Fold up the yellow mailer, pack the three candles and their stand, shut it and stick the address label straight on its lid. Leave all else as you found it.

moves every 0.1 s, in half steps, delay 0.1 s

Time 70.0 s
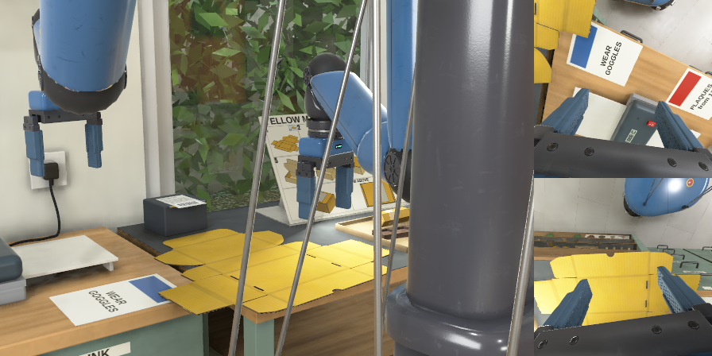C511 R525567513500600500433500425094e550534441 L416547505500600500433500425094e447504433

hold
B500498500
B500493498
B499485496
B498478495
B498471493
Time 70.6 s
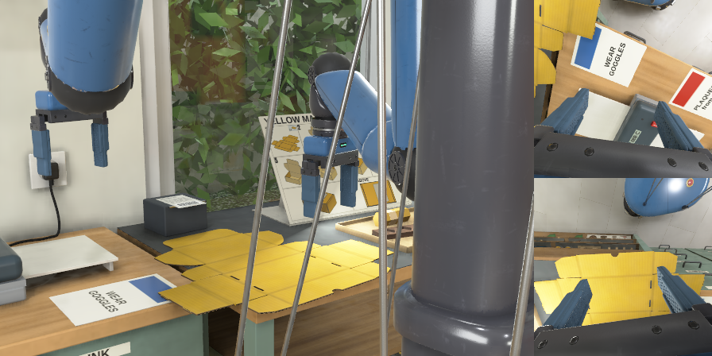C511 R529567517500600501433501426094e554534445 L421547510500600500433501426094e452504438

B497465491
B497459490
B497456490
B497453489
B496450488
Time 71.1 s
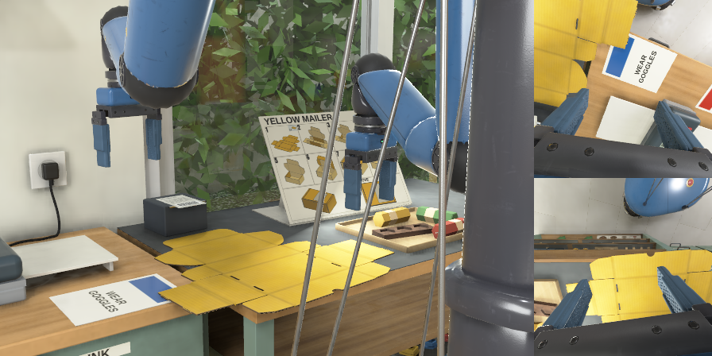C511 R551567533500600500430500429094e573534460 L443547530500600500430500429094e470504457

B496448487
B496448487
B496449487
B496451488
B496455489
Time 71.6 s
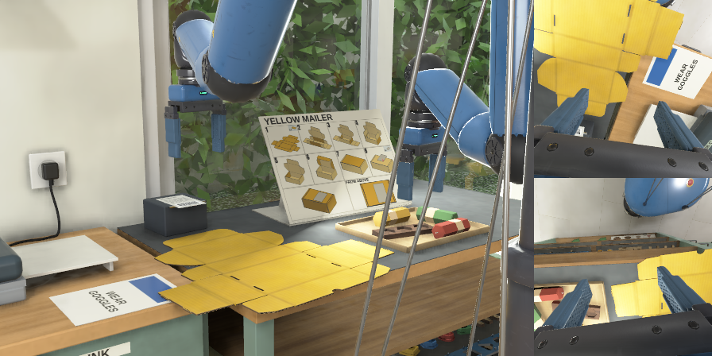C511 R579567551500600500426500432094e597534477 L471547554500600500426500432094e494504479

B497458490
B497463491
B498469492
B498475494
B499482496
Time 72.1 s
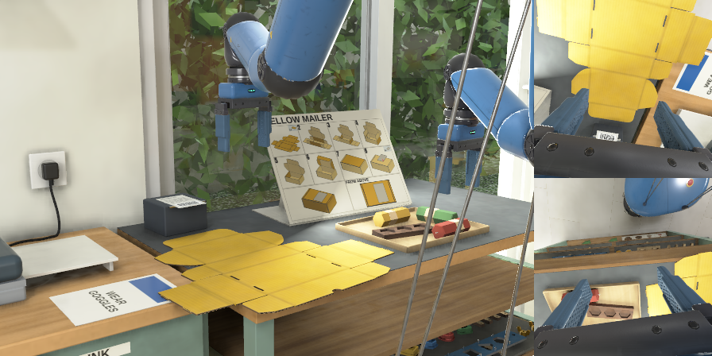C511 R598567563500600500424500435094e613534488 L490547569500600500424500435094e511504493

B499489497
hold
hold
hold
hold
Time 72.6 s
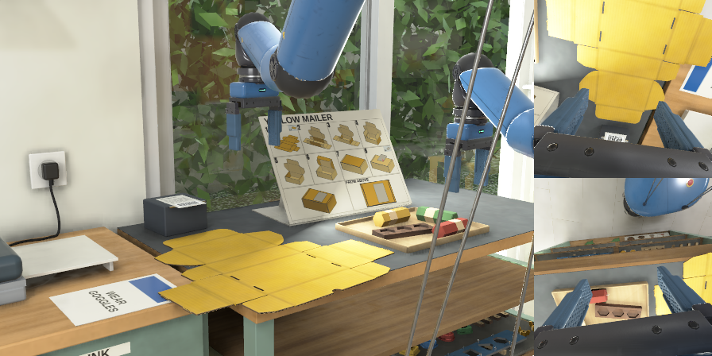C511 R601567564500600500424500435094e616534489 L492547570500600500424500435094e513504495

hold
hold
R455506507500500500460 L481516478498500502460
R407510511502500498460 L459534454498500502460
R389510513502500498460 L448542446498500500460
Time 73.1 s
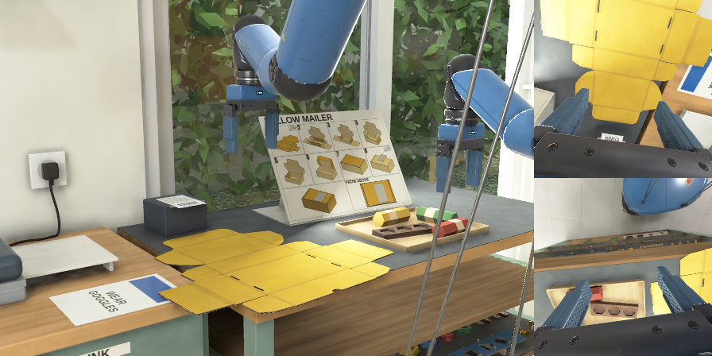C511 R591568566501600501424501435094e616534493 L488550566499600499424499435094e512508491

R385510513 L446540446
R387510513502500500460 L448540446498500502461
R391510514502500500467 L452540449
R391512514 L454540449498500504500
R391512514500500500500 L454538449
